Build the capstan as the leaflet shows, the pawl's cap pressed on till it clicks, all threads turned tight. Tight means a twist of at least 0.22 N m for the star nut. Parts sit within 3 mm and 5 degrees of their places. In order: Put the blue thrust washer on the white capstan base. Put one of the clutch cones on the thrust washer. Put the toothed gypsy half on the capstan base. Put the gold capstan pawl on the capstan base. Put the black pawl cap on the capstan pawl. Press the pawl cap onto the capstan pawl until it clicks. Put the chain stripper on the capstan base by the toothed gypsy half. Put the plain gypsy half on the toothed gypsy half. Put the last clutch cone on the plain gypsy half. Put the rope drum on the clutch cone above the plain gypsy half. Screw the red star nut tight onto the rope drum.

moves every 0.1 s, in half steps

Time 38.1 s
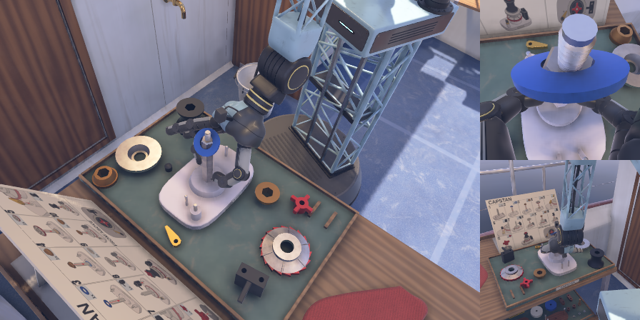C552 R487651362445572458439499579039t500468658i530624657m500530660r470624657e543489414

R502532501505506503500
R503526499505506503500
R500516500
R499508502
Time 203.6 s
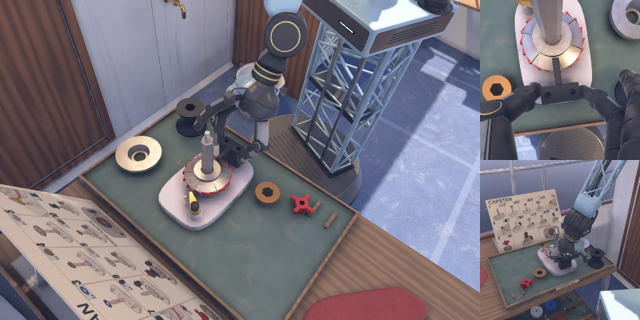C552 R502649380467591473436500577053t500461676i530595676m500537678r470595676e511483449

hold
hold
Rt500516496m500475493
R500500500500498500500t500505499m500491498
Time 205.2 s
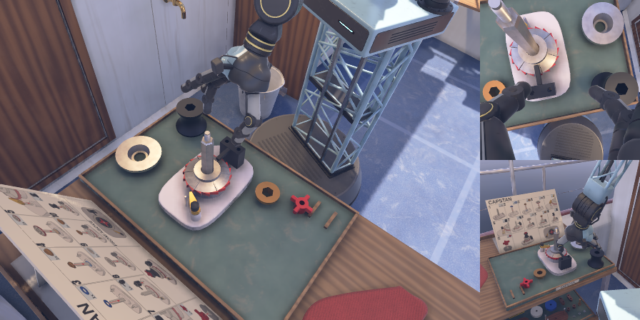C552 R493636388464590475443500582094t500440676i530622660m500558678r470622659e522472459

R404500538499534504500t500487500m500511500r500503498e478510511
R398500525499536504500t500487500i500501499m500511500r500501499e474514502
R396500504500538507500i500501499e470522487
R399502484500538507500
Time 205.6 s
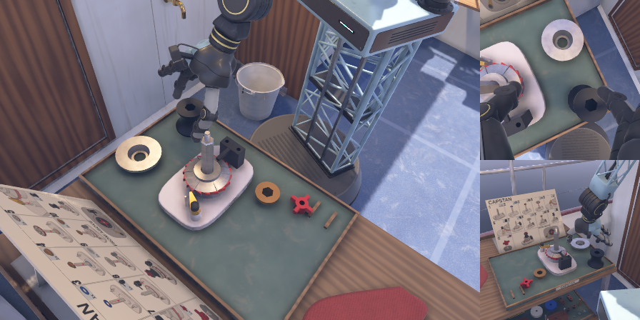C552 R473636394457589484465499594121t500427676i530624658m500571678r470623659e516474460

R402506462500538507500t500498500r500503497
R407514451501536506500
R420536450501532506500
R436558459501528506500
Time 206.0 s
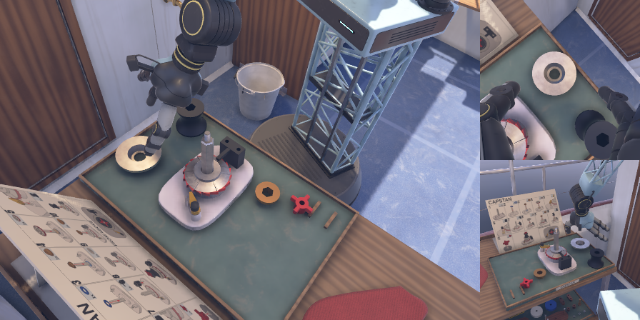C552 R454639386451587497490498599124t500425676i530625657m500572678r470622659e508485451

R462568471501520506500
R483562486499514504500t500501500
R498538496
R501514498499502502500
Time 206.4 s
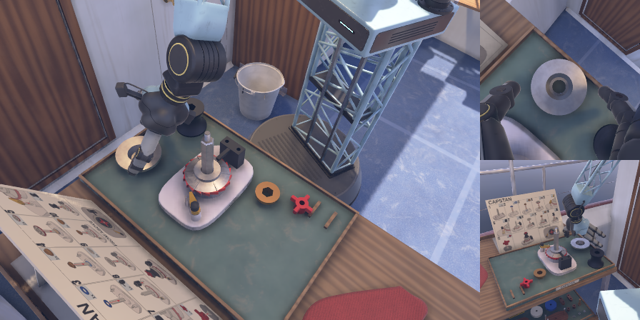C552 R448651382449586503501498600123t500425676i530625657m500572678r470622659e501496442

hold
hold
R502500501
hold
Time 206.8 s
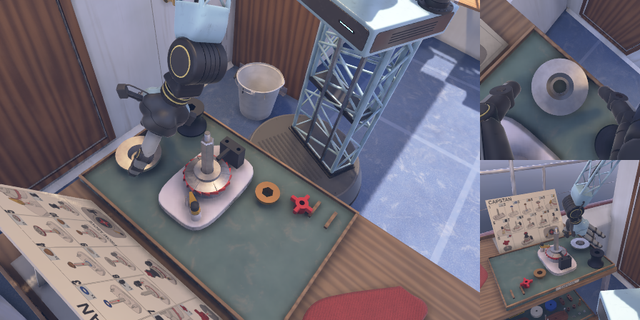C552 R448651382449586502501498600123t500426676i530625657m500572678r470622659e501496442

R499502502
R496506502
R492512504
R489522502
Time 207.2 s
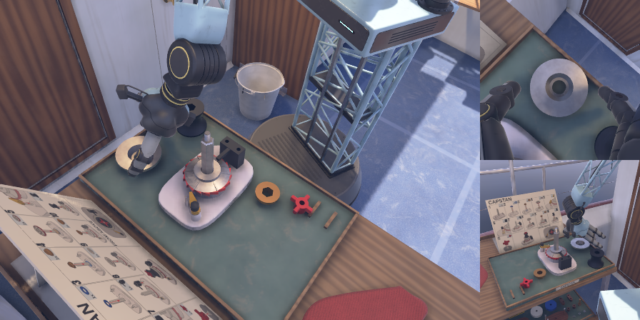C552 R448653382449586502501498600123t500426676i530625657m500572678r470622659e500497442

R487528501
R491530499
R496524499
R500518500
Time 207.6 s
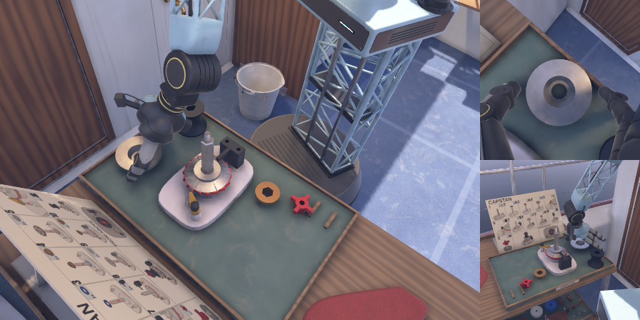C552 R446658382449586503501498600123t500426676i530625657m500572678r470622659e498501440

R500512500
R499508502
hold
hold
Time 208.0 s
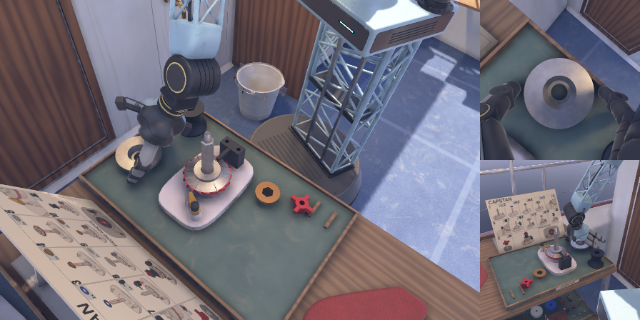C552 R446660383449586502501498600123t500426676i530625657m500572678r470622659e497502439

R502500501
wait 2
Rt500503500m500498500r500502498
Rt500505500m500496500
hold
Rm500496500
Rt500502500m500496500
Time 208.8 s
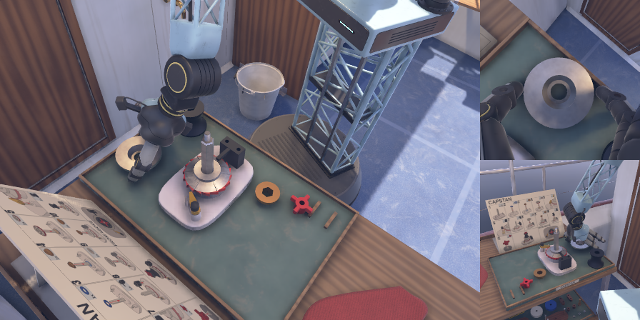C552 R446660383449586502501498600114t500430676i530625657m500567678r470621660e497502439

Rt500502500m500496500
Rt500503500m500496500
Rt500503500m500496500
Rt500503500m500496500
Rt500503500m500496500
Rt500504500m500501500
Ri500499501m500493500
Rt500511501i500495504m500480500r500499500
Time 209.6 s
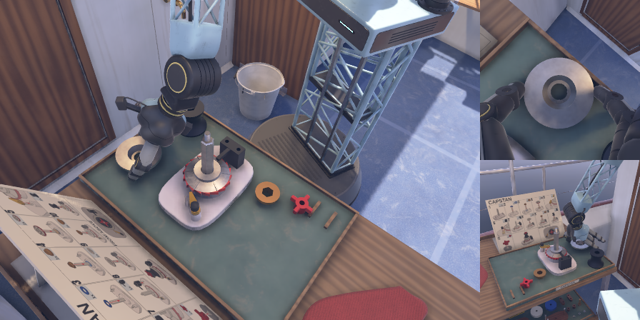C552 R446660383449586502501498600105t500434676i530624657m500562678r470621660e497502439

Rt500519500i500493506m500467497r500496503
R500496500t500521500i500493506m500466497r500493505
R500492500t500524499i500492506m500465496r500494504
R500484500i500492506r500496503
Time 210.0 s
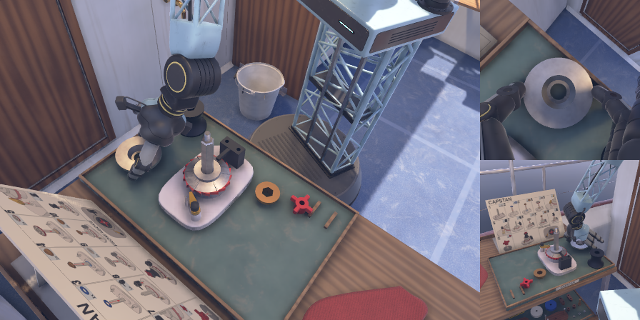C552 R446660383449586503501498600102t500435676i530615665m500560678r470608670e497502439

R501470498i500492506
R508440496500494500500i500492505r500501499
R519408494500488500500i500492505m500465496
R526388491499480502500
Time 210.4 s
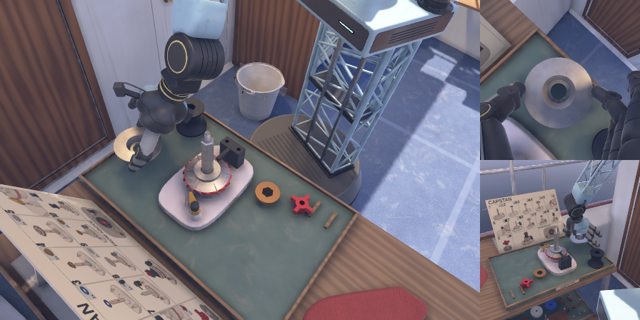C552 R448647382449586500496498600102t500435676i530605671m500560678r470605672e501495443

R531386490499474502500i500494503
R530388489500468500500
R530388489500464500500
R532390488500462500500i500496502r500504497
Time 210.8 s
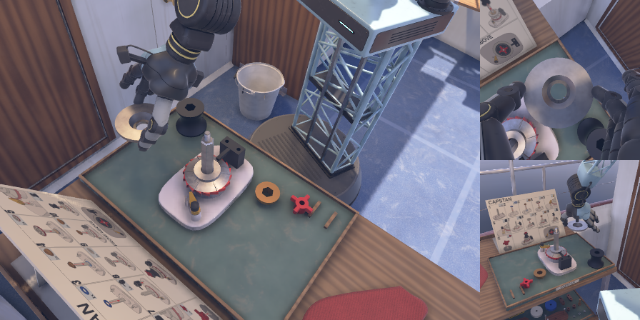C552 R454625379450586488473498596102t500435676i530600674m500560678r470603673e513479455

R539392486500462500500
R550400481500462500500i500496502
R560410473498462499500
R576432467498462499500
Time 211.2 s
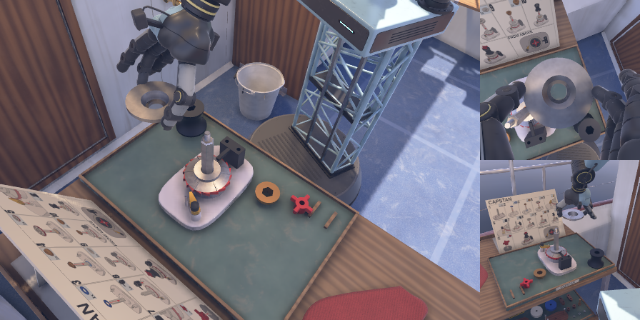C552 R465607374455586475448498585102t500435676i530596676m500560678r470601674e525467467

R586454460500464500500
R595482456500468500500
R594502455498472499500
R573524468499478497500
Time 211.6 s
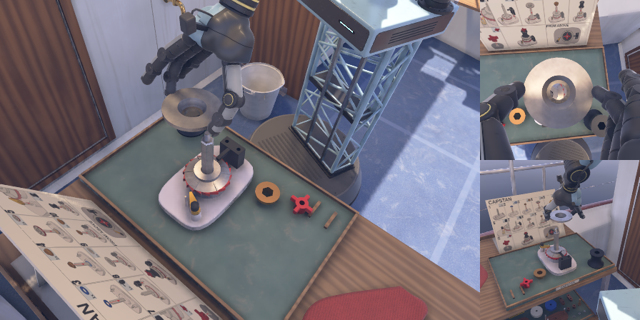C552 R484605365462586466430498572102t500435676i530596676m500560678r470601674e531464469

R548534480498484499500
R522526493500492500500
hold
hold
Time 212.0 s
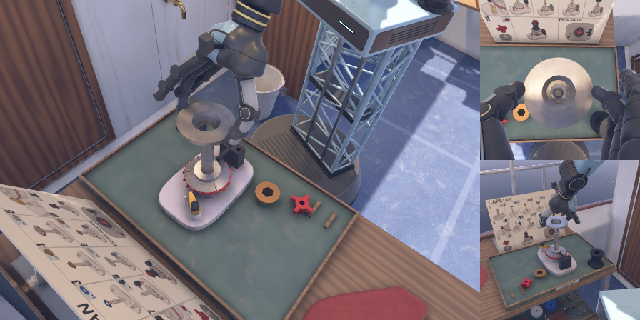C552 R488610363463586464427497568102t500435676i530596676m500560678r470601674e530465465

hold
hold
hold
R503508499504500498500
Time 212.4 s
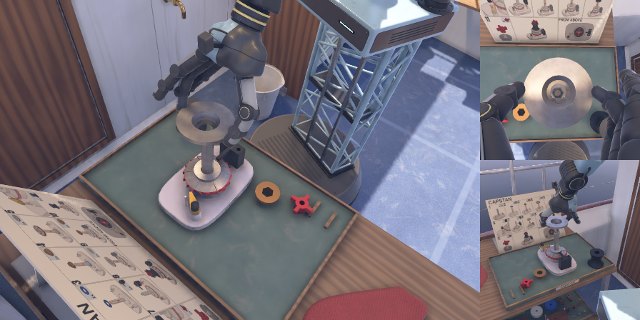C552 R488610363464586464427497568102t500435676i530596676m500560678r470601674e530465465

R503522499508500496500
R503528499508500496500
R503524502
R503516502
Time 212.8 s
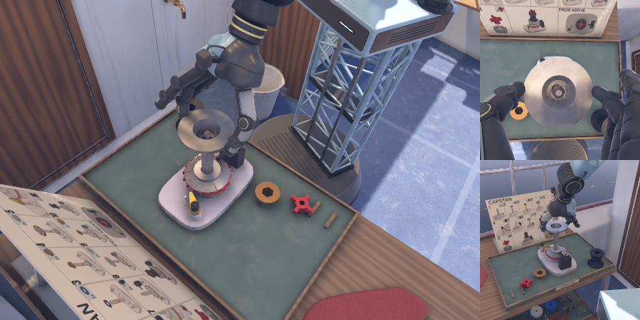C552 R488616363465588468427496568102t500435676i530596676m500560678r470601674e525469462

R502514501
R500512500
R502514501
R503526502
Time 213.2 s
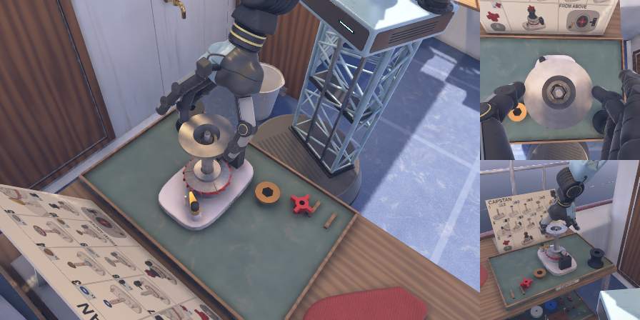C552 R488620363465588468427496568102t500435676i530596676m500560678r470601674e524470460

R502544501
R502558501
R502564501
R502562501
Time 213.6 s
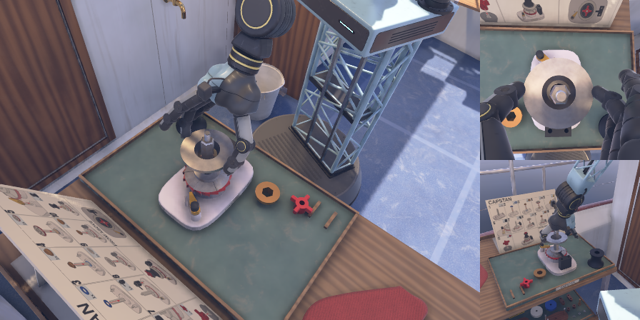C552 R488632363465588468427496568102t500435676i530596676m500560678r470601674e518476453

R502554501
R502536501
R502522501
R502510501
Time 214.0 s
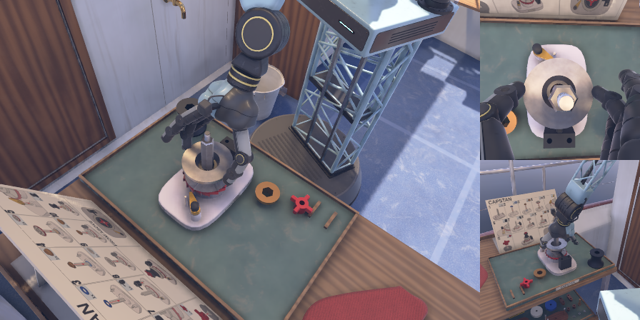C552 R488640363465588468427496568102t500435676i530596676m500560678r470601674e512482449

R502504501
R502500501
hold
hold
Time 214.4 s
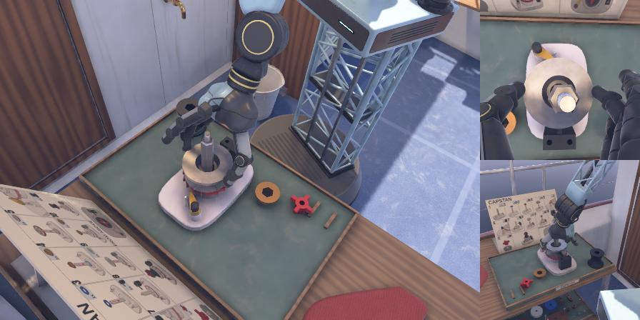C552 R488641363465588468427496568102t500435676i530596676m500560678r470601674e511483448

hold
R501498503
R501500503
R501502503
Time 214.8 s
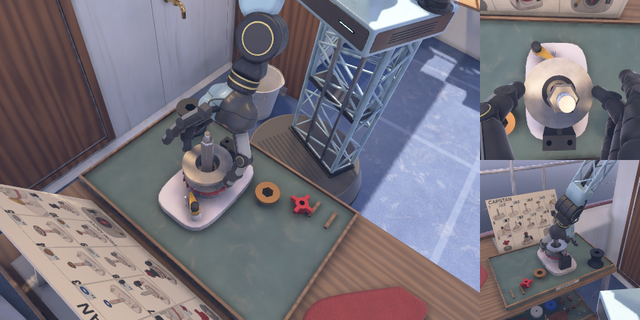C552 R488642363465588468427496568102t500435676i530596676m500560678r470601674e510484448

hold
R502496501
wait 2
R500500500t500512500m500482499r500503498
Rt500501500m500500501r500501500
Rt500499500m500501500
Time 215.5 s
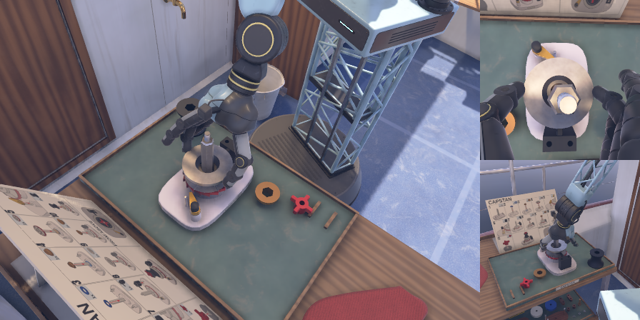C552 R488642363465588468427496568103t500435676i530596676m500561678r470600675e510484448

hold
R502494504t500499500m500499500
R506484509t500498500i500502499m500501500
R513470513t500493501i500507497m500506500r500505497
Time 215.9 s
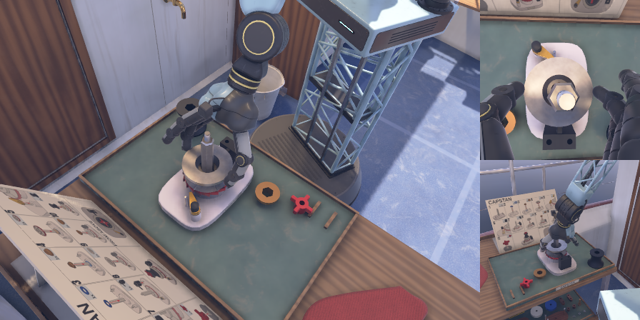C552 R489641364465588468427496568107t500432676i530596676m500563678r470602674e511483449

R518456520t500489501i500517490m500509500r500513491e534464528
R525440527t500491500i500520487r500515489
R531432536i500518487m500505500r500510493
R522450525t500499500i500513490r500511491
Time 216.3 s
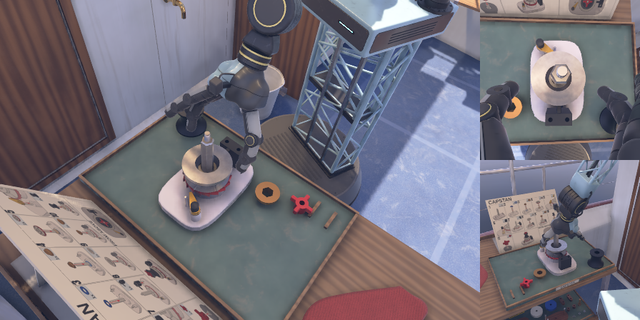C552 R493630369465588468427496568125t500423676i530616664m500571679r470616665e521473456

Rt500501500r500508493
R497502501i500504496
Rt500503500i500502498r500505496
R507498500500502500500r500506495
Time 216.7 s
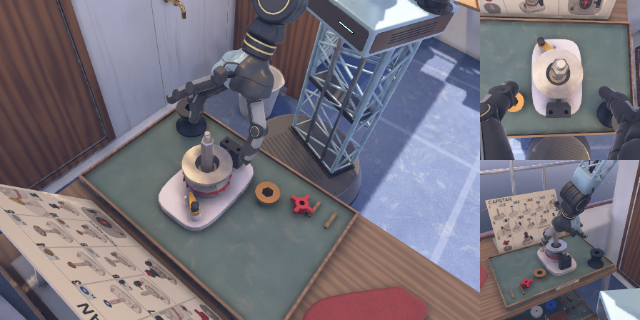C552 R494627370465588468427496568125t500424676i530623658m500572679r470619662e524471458

R527500489500510500500t500505499m500496499
R549504478500522500500t500508499m500493499
R564506471498530499500t500510500m500490500
R565510469498536499500t500509500m500490500
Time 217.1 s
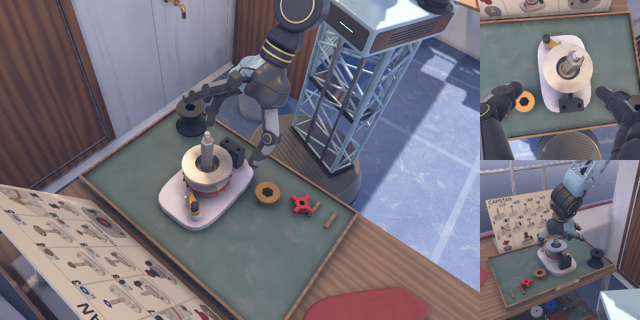C552 R503628367462588472437497577111t500431676i530624657m500566678r470625657e526472452

R557518474498538499500t500507500m500489500
R553526476501538498500t500506500m500489500
R546530478500536500500t500506500m500488500
R542534481500536500500t500507500m500495500
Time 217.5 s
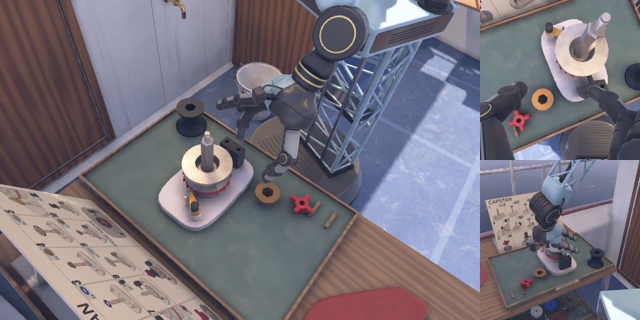C552 R514633362456588483459498591091t500438676i530624657m500552678r470625657e527478439

R539538483498536499500t500508500m500495500
R536544483498538499500t500509500m500496500
R533550484498538499500t500509500m500496500
R534556482500536500500t500500499m500495500
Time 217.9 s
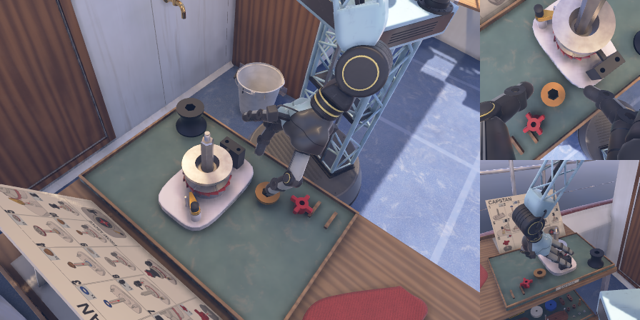C552 R521641359453588494485499599076t500448676i530624657m500547678r470625657e528487426

R532558485500530500500t500506499i500496504m500485498r500497502
R528552488500524500500t500502500i500501500m500499500r500499500
R515532493497514501500t500504500i500501500m500498500
R505512496m500507501r500502498
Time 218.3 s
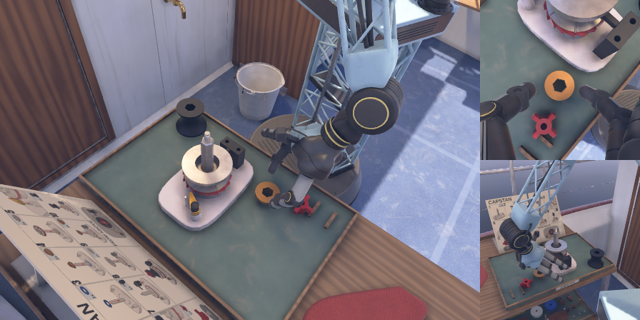C552 R526652356453588502503500600067t500451675i530624658m500541678r470623658e528496415

R502500501500500500500r500502499
Ri500501499
hold
R499500502
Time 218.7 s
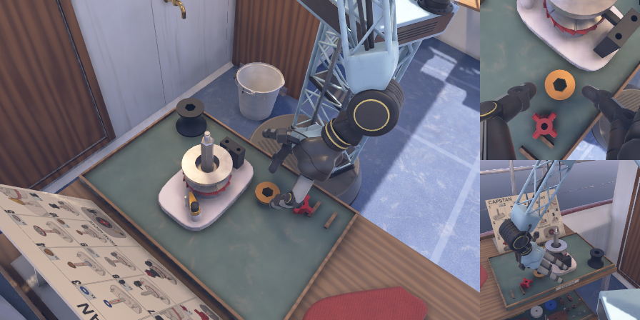C552 R527652356453588502503500600070t500452675i530624657m500545678r470625656e528497414

R496502502
R493508500
R488516499
R487524501
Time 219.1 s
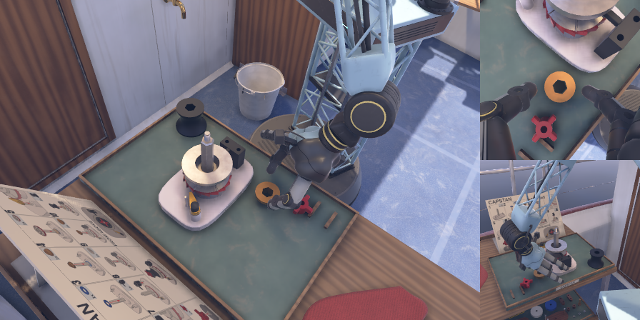C552 R525653356453588502503500600070t500452675i530625657m500545678r470625657e528498414

R489526502
R493526500
R498520499
R500514500
